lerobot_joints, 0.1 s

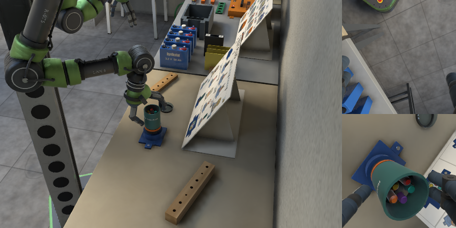R joints -4 -37 127 -3 -104 -12, 253 -202 960, 40 12 -91, 87 25 42, 77, tips 0 -48 145, 12 47 147, -12 47 147. L joints 31 -16 126 -42 -105 -104, 271 420 1042, 0 0 -100, -51 86 0, 126, tips 0 75 145, 12 -74 147, -12 -74 147. Torso joints 813. Base. Camera 35 -1206 1802, 22 74 -64, 96 -28 0
{"right_j1.pos": -4.3, "right_j2.pos": -37.2, "right_j3.pos": 126.6, "right_j4.pos": -3.3, "right_j5.pos": -104.4, "right_j6.pos": -12.4, "right_grip.pos": 61, "right_thumb_x.pos": 0.0, "right_thumb_y.pos": -47.5, "right_thumb_z.pos": 145.3, "right_index_x.pos": 11.5, "right_index_y.pos": 47.2, "right_index_z.pos": 147.1, "right_middle_x.pos": -11.5, "right_middle_y.pos": 46.8, "right_middle_z.pos": 146.9, "left_j1.pos": 31.4, "left_j2.pos": -16.2, "left_j3.pos": 126.2, "left_j4.pos": -41.6, "left_j5.pos": -104.6, "left_j6.pos": -103.9, "left_grip.pos": 100, "left_thumb_x.pos": 0.0, "left_thumb_y.pos": 75.2, "left_thumb_z.pos": 145.4, "left_index_x.pos": 11.5, "left_index_y.pos": -74.1, "left_index_z.pos": 146.5, "left_middle_x.pos": -11.5, "left_middle_y.pos": -74.1, "left_middle_z.pos": 146.5, "t1.pos": 813.0, "forward.pos": 0.0, "left.pos": 0.0, "turn_left.pos": 0.0}

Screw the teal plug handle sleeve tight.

{"right_j1.pos": 1.1, "right_j2.pos": -35.3, "right_j3.pos": 125.8, "right_j4.pos": -13.0, "right_j5.pos": -99.6, "right_j6.pos": -55.0, "right_grip.pos": 62, "right_thumb_x.pos": 0.0, "right_thumb_y.pos": -47.6, "right_thumb_z.pos": 145.3, "right_index_x.pos": 11.5, "right_index_y.pos": 47.1, "right_index_z.pos": 147.0, "right_middle_x.pos": -11.5, "right_middle_y.pos": 46.5, "right_middle_z.pos": 146.9, "left_j1.pos": 31.4, "left_j2.pos": -16.2, "left_j3.pos": 126.2, "left_j4.pos": -41.6, "left_j5.pos": -104.6, "left_j6.pos": -103.9, "left_grip.pos": 100, "left_thumb_x.pos": 0.0, "left_thumb_y.pos": 75.2, "left_thumb_z.pos": 145.4, "left_index_x.pos": 11.5, "left_index_y.pos": -74.1, "left_index_z.pos": 146.5, "left_middle_x.pos": -11.5, "left_middle_y.pos": -74.1, "left_middle_z.pos": 146.5, "t1.pos": 813.0, "forward.pos": 0.2, "left.pos": 0.0, "turn_left.pos": 0.0}
